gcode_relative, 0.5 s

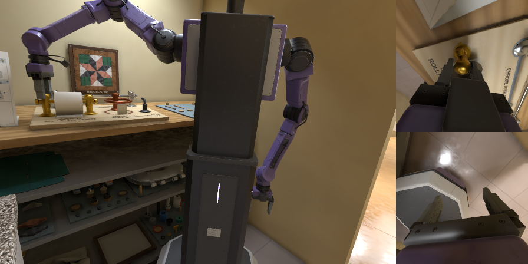R 199 -242 420, 0 0 -100, 0 -100 0, 94. L 17 738 957, 0 0 -100, 97 26 0, 41. Base. Camera -774 34 1082, 96 7 -27, 10 -99 7

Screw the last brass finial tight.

T2 G91 G1 X0.3 Y-0.1 Z-0.1 A-0.3 B-0.2 C48.1 S40.8
